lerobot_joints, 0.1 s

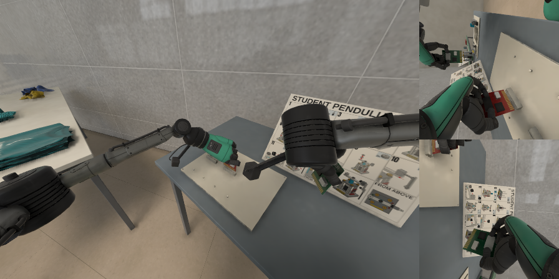R joints 138 44 -113 132 65 -112 66, 452 -229 964, -6 -72 -70, 100 -9 1, 16, tips 17 25 107, 17 67 108, 6 44 68, -10 42 60, -21 40 54. L joints 83 35 -71 87 110 -51 -107, 603 -18 846, 58 -43 -70, 60 80 0, 16, tips 17 -25 107, 17 -67 108, 6 -44 68, -10 -41 60, -21 -40 54. Torso joints 153. Base. Head 6 21. Camera 203 10 1208, 81 10 -57, 10 -99 -3
{"right_j1.pos": 138.4, "right_j2.pos": 43.5, "right_j3.pos": -112.9, "right_j4.pos": 131.6, "right_j5.pos": 65.3, "right_j6.pos": -112.0, "right_j7.pos": 66.2, "right_grip.pos": 17, "right_thumb_x.pos": 17.5, "right_thumb_y.pos": 24.7, "right_thumb_z.pos": 106.7, "right_index_x.pos": 17.1, "right_index_y.pos": 67.4, "right_index_z.pos": 108.0, "right_middle_x.pos": 6.2, "right_middle_y.pos": 44.3, "right_middle_z.pos": 67.7, "right_ring_x.pos": -9.9, "right_ring_y.pos": 41.6, "right_ring_z.pos": 59.6, "right_little_x.pos": -21.1, "right_little_y.pos": 39.9, "right_little_z.pos": 54.3, "left_j1.pos": 82.6, "left_j2.pos": 35.2, "left_j3.pos": -71.1, "left_j4.pos": 86.8, "left_j5.pos": 110.1, "left_j6.pos": -50.9, "left_j7.pos": -107.4, "left_grip.pos": 16, "left_thumb_x.pos": 17.2, "left_thumb_y.pos": -24.7, "left_thumb_z.pos": 107.0, "left_index_x.pos": 17.1, "left_index_y.pos": -67.3, "left_index_z.pos": 108.2, "left_middle_x.pos": 6.1, "left_middle_y.pos": -43.8, "left_middle_z.pos": 67.9, "left_ring_x.pos": -9.6, "left_ring_y.pos": -40.7, "left_ring_z.pos": 59.7, "left_little_x.pos": -21.0, "left_little_y.pos": -40.1, "left_little_z.pos": 53.9, "t1.pos": 153.0, "forward.pos": 0.0, "left.pos": 0.0, "turn_left.pos": 0.0, "pan.pos": 6.1, "tilt.pos": 20.7}

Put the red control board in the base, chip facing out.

{"right_j1.pos": 138.3, "right_j2.pos": 43.5, "right_j3.pos": -112.9, "right_j4.pos": 131.5, "right_j5.pos": 65.2, "right_j6.pos": -111.9, "right_j7.pos": 66.2, "right_grip.pos": 14, "right_thumb_x.pos": 17.3, "right_thumb_y.pos": 26.3, "right_thumb_z.pos": 105.8, "right_index_x.pos": 17.4, "right_index_y.pos": 63.8, "right_index_z.pos": 106.8, "right_middle_x.pos": 6.2, "right_middle_y.pos": 44.1, "right_middle_z.pos": 67.1, "right_ring_x.pos": -10.0, "right_ring_y.pos": 41.8, "right_ring_z.pos": 58.9, "right_little_x.pos": -20.9, "right_little_y.pos": 40.3, "right_little_z.pos": 54.0, "left_j1.pos": 84.3, "left_j2.pos": 35.4, "left_j3.pos": -71.2, "left_j4.pos": 87.1, "left_j5.pos": 110.8, "left_j6.pos": -51.7, "left_j7.pos": -106.2, "left_grip.pos": 13, "left_thumb_x.pos": 17.0, "left_thumb_y.pos": -26.5, "left_thumb_z.pos": 105.9, "left_index_x.pos": 17.4, "left_index_y.pos": -64.0, "left_index_z.pos": 107.1, "left_middle_x.pos": 6.1, "left_middle_y.pos": -43.8, "left_middle_z.pos": 68.0, "left_ring_x.pos": -9.8, "left_ring_y.pos": -40.5, "left_ring_z.pos": 59.7, "left_little_x.pos": -20.6, "left_little_y.pos": -40.1, "left_little_z.pos": 53.8, "t1.pos": 153.3, "forward.pos": 0.0, "left.pos": 0.1, "turn_left.pos": 0.0, "pan.pos": 6.1, "tilt.pos": 20.7}
